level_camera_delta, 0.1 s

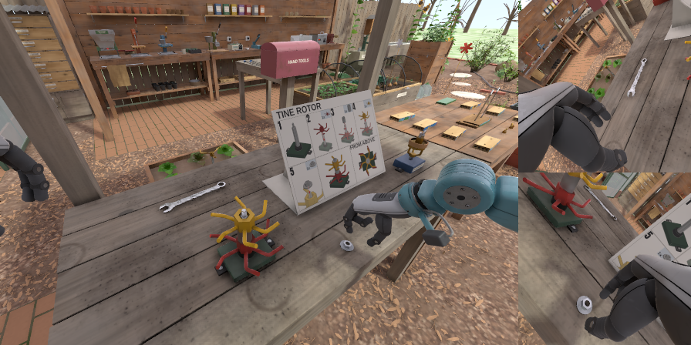R 234 405 328, 0 100 0, -70 0 71, 20, tips 15 22 124, 15 71 126, 6 44 74. L -315 199 202, 0 100 0, 6 0 -100, 49, tips 15 -15 124, 21 -78 125, 4 -79 125. Base. Head -4 35. Camera 461, 0 57 82, 100 0 0

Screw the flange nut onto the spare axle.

R497504501500500500499t500500500i500500500m500500500 L500500500500500500501t500500500m500500500 B500500500
